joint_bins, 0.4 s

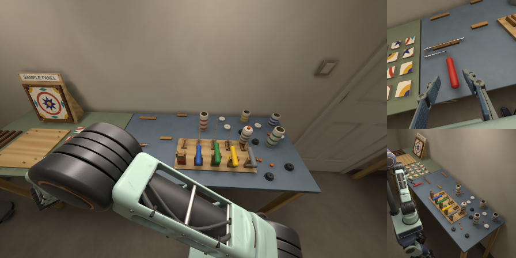R joints -84 51 8 85 -62 57 122, 225 596 83, 66 10 -74, 15 -99 0, 63. Torso joints 398. Base. Camera -1 152 676, 68 14 -72, 21 -98 0

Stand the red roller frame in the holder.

125 142 122 128 120 117 141 87 128 128 128 128
